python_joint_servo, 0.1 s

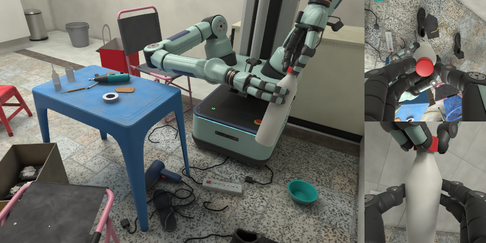R joints 24 92 74 105 36 -9 -62, 594 277 644, 24 97 0, 91 -22 36, 50, tips 0 -41 175, 15 31 178, -15 31 177. L joints 0 3 5 107 -37 60 -160, 560 280 730, 35 -8 -93, 86 43 28, 29, tips 0 28 177, 15 -26 178, -15 -20 178. Torso joints 79. Camera 1383 370 1011, -72 -43 -54, -52 86 2
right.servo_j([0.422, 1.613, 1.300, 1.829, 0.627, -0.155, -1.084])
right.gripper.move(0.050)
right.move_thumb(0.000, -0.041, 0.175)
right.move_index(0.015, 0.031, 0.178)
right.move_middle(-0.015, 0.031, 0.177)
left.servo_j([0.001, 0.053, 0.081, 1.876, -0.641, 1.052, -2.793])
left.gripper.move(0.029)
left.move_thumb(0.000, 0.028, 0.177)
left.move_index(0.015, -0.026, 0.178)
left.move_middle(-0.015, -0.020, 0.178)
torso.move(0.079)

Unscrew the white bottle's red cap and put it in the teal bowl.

right.servo_j([0.422, 1.613, 1.300, 1.830, 0.626, -0.155, -1.085])
right.gripper.move(0.036)
right.move_thumb(0.000, -0.008, 0.165)
right.move_index(0.015, 0.005, 0.169)
right.move_middle(-0.015, 0.005, 0.169)
left.servo_j([0.000, 0.051, 0.081, 1.879, -0.642, 1.046, -2.776])
left.gripper.move(0.010)
left.move_thumb(0.000, 0.011, 0.171)
left.move_index(0.015, -0.013, 0.174)
left.move_middle(-0.015, -0.007, 0.174)
